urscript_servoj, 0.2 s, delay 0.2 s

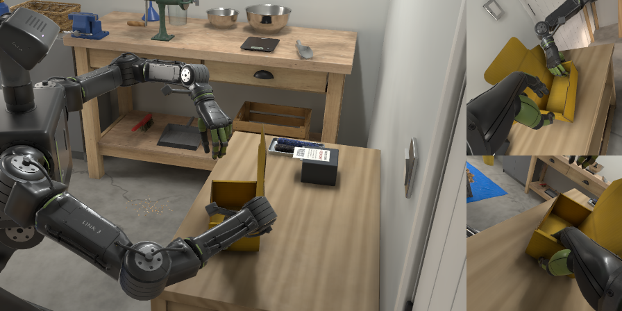R joints 64 35 -64 74 108 -78 -50, 486 -110 23, -25 11 -96, 9 99 9, 5, tips 15 45 122, 21 65 125, 4 65 124, -13 63 122, -28 64 109. L joints 90 52 -80 103 107 -56 -16, 478 113 179, 2 -16 -99, -41 90 -16, 40, tips 14 -21 124, 23 -75 125, 6 -77 126, -10 -40 66, -21 -39 60. Torso joints 341. Base. Camera 307 -1212 871, 15 87 -47, 99 -16 3
servoj([1.1165, 0.6056, -1.1223, 1.2990, 1.8925, -1.3538, -0.8667]) # right
rq_move(242) # right
set_thumb([0.015, 0.045, 0.122]) # right
set_index([0.021, 0.065, 0.125]) # right
set_middle([0.004, 0.065, 0.124]) # right
set_ring([-0.013, 0.063, 0.122]) # right
set_little([-0.028, 0.064, 0.109]) # right
servoj([1.5710, 0.9102, -1.3890, 1.8057, 1.8712, -0.9826, -0.2857]) # left
rq_move(150) # left
set_thumb([0.014, -0.021, 0.124]) # left
set_index([0.023, -0.075, 0.125]) # left
set_middle([0.006, -0.077, 0.126]) # left
set_ring([-0.010, -0.040, 0.066]) # left
set_little([-0.021, -0.039, 0.060]) # left
set_torso([0.341])
set_base([0.000, 0.000, 0.0000])

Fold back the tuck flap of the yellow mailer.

servoj([1.1153, 0.5879, -1.1303, 1.2594, 1.9027, -1.3762, -0.8679]) # right
rq_move(255) # right
set_thumb([0.017, 0.060, 0.116]) # right
set_index([0.021, 0.057, 0.122]) # right
set_middle([0.004, 0.064, 0.124]) # right
set_ring([-0.013, 0.061, 0.121]) # right
set_little([-0.027, 0.064, 0.109]) # right
servoj([1.7240, 0.9040, -1.4021, 1.9147, 1.5869, -0.9677, 0.2235]) # left
rq_move(163) # left
set_thumb([0.015, -0.021, 0.124]) # left
set_index([0.023, -0.071, 0.125]) # left
set_middle([0.006, -0.071, 0.126]) # left
set_little([-0.021, -0.039, 0.059]) # left
